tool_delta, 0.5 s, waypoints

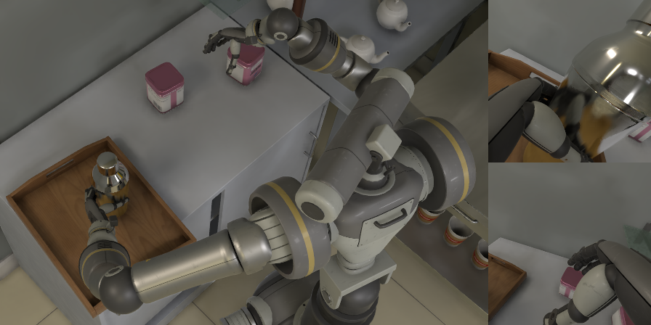R 41 1331 1111, -38 86 -34, -67 0 75, 71, tips 13 -2 104, 18 81 106, 4 82 105, -11 81 102, -24 82 89. L -222 1617 889, 45 28 84, 88 -2 -47, 78, tips 9 7 104, 17 -87 105, 3 -81 106, -10 -81 102, -23 -80 90. Camera 1715, 7 85 52, 100 -8 0

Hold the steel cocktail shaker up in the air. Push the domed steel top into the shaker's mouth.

R500500500500500500501i500500500m500500500r500500500l500500500 L500500500500500500492t500501500i500497499m500498500r500498500l500499499
